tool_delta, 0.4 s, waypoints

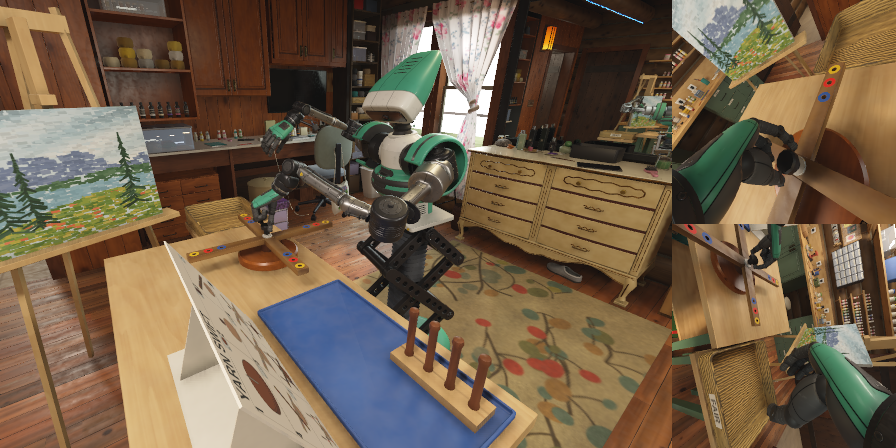R -266 257 1406, -47 87 18, -38 -1 -93, 53, tips 15 13 124, 21 80 126, 4 81 125, -12 81 122, -27 83 109. L -225 419 976, -1 100 -2, 100 0 -8, 10, tips -7 -29 124, 35 -65 126, 7 -45 69, -10 -41 62, -22 -41 56. Base. Camera 536, 0 39 92, 100 -1 0

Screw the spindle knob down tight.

R500500500500500500501t500500499m500500500r500500500l500499500 L500500500500500500514t521509501i480491500m500500499r500500500l500500500 B500500500
